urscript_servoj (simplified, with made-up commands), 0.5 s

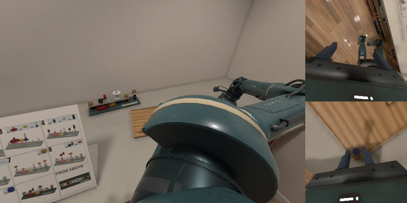R joints 86 140 -108 67 -59 73 -93, -54 -713 44, 31 7 -95, 21 -98 0, 36. L joints -2 124 33 118 -46 96 -139, 306 294 338, 0 0 -100, 0 -100 0, 110. Torso joints 344. Base. Head -66 34. Camera 66 -81 491, 34 -75 -56, -91 -41 0
right: servoj([1.5035, 2.4357, -1.8847, 1.1646, -1.0370, 1.2676, -1.6255])
right: rq_move(172)
left: servoj([-0.0409, 2.1637, 0.5770, 2.0595, -0.8051, 1.6778, -2.4176])
left: rq_move(0)
set_torso([0.344])
set_base([0.000, 0.000, 0.0000])
set_head([-1.1444, 0.5973])

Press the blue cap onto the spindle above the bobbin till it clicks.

right: servoj([1.5358, 2.4295, -1.9262, 1.1540, -1.0443, 1.2427, -1.6368])
right: rq_move(230)
left: servoj([-0.0414, 2.1649, 0.5778, 2.0595, -0.8043, 1.6774, -2.4170])
set_base([0.000, 0.000, 0.0002])
